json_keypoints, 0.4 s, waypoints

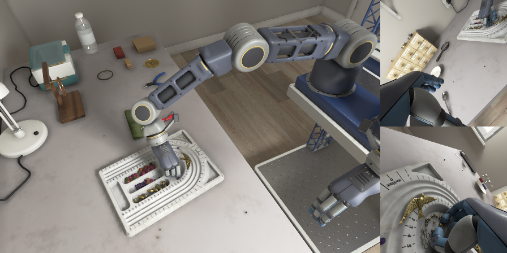R 821 -103 3, 0 1 -100, -9 100 1, 6, tips 15 26 91, 15 53 91, 5 37 62, -8 34 55. L 575 231 190, 0 0 -100, -100 0 0, 81, tips 13 10 103, 18 -89 104, 3 -89 105, -11 -90 102. Camera 929 348 717, -25 -62 -74, -91 41 -4
{"right": {"points": [820.9, -103.7, 123.0, 822.1, -116.2, 2.9, 819.8, -90.0, 3.0], "thumb": [14.7, 25.8, 90.6], "index": [14.8, 52.8, 91.3], "middle": [5.4, 36.7, 62.3], "ring": [-8.4, 33.8, 55.3]}, "left": {"points": [574.8, 231.2, 309.6, 524.2, 231.3, 189.7, 624.8, 231.2, 189.5], "thumb": [12.6, 10.3, 103.3], "index": [17.8, -89.0, 104.3], "middle": [3.4, -89.5, 105.3], "ring": [-10.6, -90.1, 102.1]}}

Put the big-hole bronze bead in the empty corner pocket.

{"right": {"points": [820.8, -103.8, 123.1, 821.8, -113.1, 3.0, 820.0, -93.1, 3.1], "thumb": [14.7, 31.8, 90.6], "index": [15.7, 46.3, 91.4], "middle": [5.4, 36.7, 62.8], "ring": [-8.9, 33.7, 55.5]}, "left": {"points": [574.7, 231.0, 309.4, 524.3, 231.0, 189.5, 624.9, 231.0, 189.4]}}
